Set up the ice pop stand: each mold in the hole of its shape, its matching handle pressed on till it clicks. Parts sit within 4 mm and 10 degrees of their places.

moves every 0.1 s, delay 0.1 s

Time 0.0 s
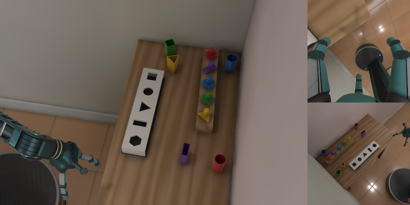C556 R434833403509599495406507468148t500416653i573542653m427542653e358779438

hold
R500495500t500506500i495497500m505497500
R500487501t500512500i490494500m510494500
R503482509499496499500t500511500i490494500m510494500
R508482522498489499500t500509500i491495500m509495500
R512485532497484498500t500506500i491495500m509495500
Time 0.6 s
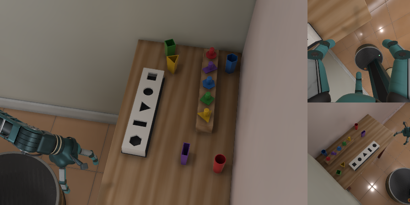C556 R435827405510599495407508464128t500428653i562536653m438536653e358779438

R514489536496482498500t500505500i491495500m509495500
R513492536496482498500t500505500i491495500m509495500
R513493535497483498500t500507500i491495500m509495500
R513494534497483497500t500508500i491495500m509495500
R513494534497482497500t500508500i490494500m510494500
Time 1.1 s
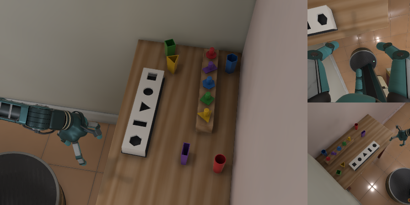C556 R442822424516598492423507436101t500437653i549529653m451529653e360779442

R513494534497482498500t500508500i490494500m510494500
R513495534497482498500t500508500i490494500m510494500
R513495535497482497500t500508500i490494500m510494500
R513495535497482497500t500508500i489494500m511494500
R513495535497483498500t500511500i490494500m510494500
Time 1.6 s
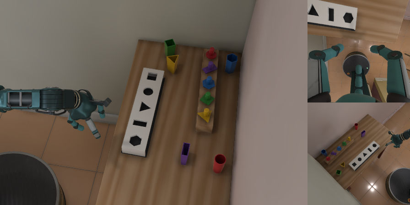C556 R450819442524597492449505414071t500450653i535520653m465520653e363778445

R513497534497483498500t500512500i495497500m505497500
R513498534497483498500t500513500i496498500m504498500
R512500533497483498500t500503499i497498499m503498499
R510502526498487498500t500509497i486492495m514492495
R506505517499492498500t500504500i499500500m501500500
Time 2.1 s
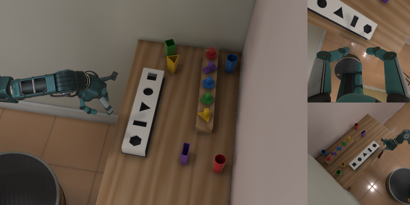C556 R456818460529595494477501403047t500464652i526515652m474515652e370776449

R503504508499496499500t500507499i494496498m506497498
Rt500514496i487493494m513493494
Rt500500501i505503501m495503501
hold
Rt500493503
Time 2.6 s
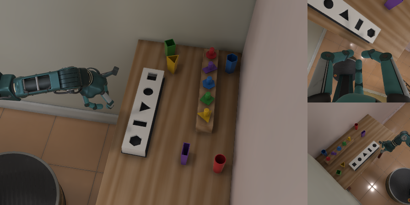C556 R458819463531595494482500402028t500474651i518510650m482510650e372775450

B502500501
B508500505
B519500511
B531501518
B542501525
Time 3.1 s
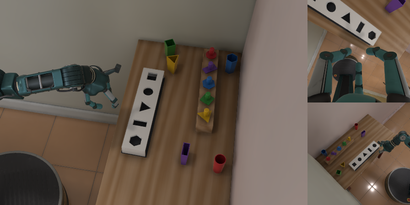C556 R461819466531595495484500401044t500470653i526515652m474515652e375775451

R505503503 B550501529
B558502533
B563502537
B567502539
B568502539
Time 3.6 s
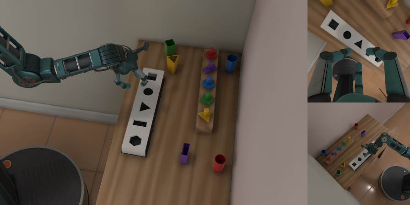C556 R487819491531595499496500400044t500470653i526515652m474515652e400775465

B568503540
R500501501 B566503538
B561502535
B554502530
B546501527
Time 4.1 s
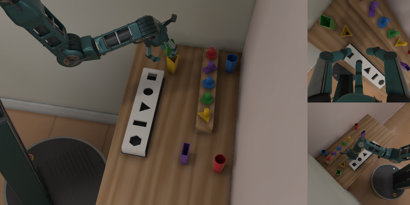C556 R512820524531595503510500401044t500470653i526515652m474515652e430775486

R497498498 B537501521
B526501514
B515501508
R499498498
R498498497
